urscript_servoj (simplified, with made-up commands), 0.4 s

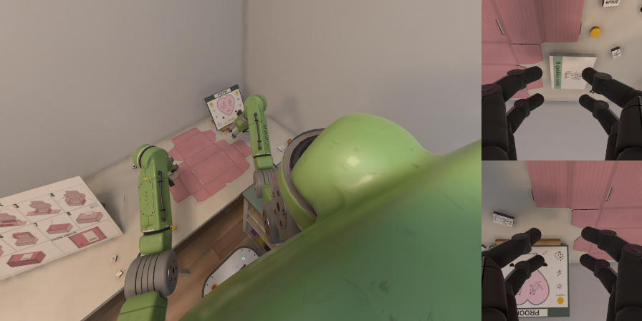R joints 34 6 42 70 53 -115 -81, 576 -455 140, 46 -1 -89, 2 100 0, 45, tips 18 -31 147, 18 30 146, -18 30 146, -18 -30 146. L joints -30 4 51 60 22 -108 -30, 600 -40 138, 47 -1 -88, 3 100 0, 44, tips 18 30 147, 18 -30 146, -18 -30 146, -18 30 146. Torso joints 758. Base. Head -41 54. Camera 89 -50 754, 43 -38 -82, -66 -75 0
right: servoj([0.5954, 0.1105, 0.7343, 1.2157, 0.9294, -2.0146, -1.4055])
right: rq_move(164)
right: set_thumb([0.018, -0.031, 0.147])
right: set_index([0.018, 0.030, 0.146])
right: set_middle([-0.018, 0.030, 0.146])
right: set_ring([-0.018, -0.030, 0.146])
left: servoj([-0.5274, 0.0656, 0.8835, 1.0490, 0.3796, -1.8915, -0.5175])
left: rq_move(166)
left: set_thumb([0.018, 0.030, 0.147])
left: set_index([0.018, -0.030, 0.146])
left: set_middle([-0.018, -0.030, 0.146])
left: set_ring([-0.018, 0.030, 0.146])
set_torso([0.758])
set_base([0.000, 0.000, 0.0000])
set_head([-0.7208, 0.9511])

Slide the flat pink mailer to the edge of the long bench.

right: servoj([0.5953, 0.1143, 0.7418, 1.2222, 0.9431, -2.0395, -1.3876])
right: set_thumb([0.018, -0.030, 0.147])
right: set_index([0.018, 0.031, 0.147])
right: set_middle([-0.018, 0.031, 0.147])
right: set_ring([-0.018, -0.031, 0.147])
left: servoj([-0.5267, 0.0701, 0.8888, 1.0561, 0.3915, -1.9137, -0.5106])
set_torso([0.743])
set_base([0.000, 0.000, -0.0001])
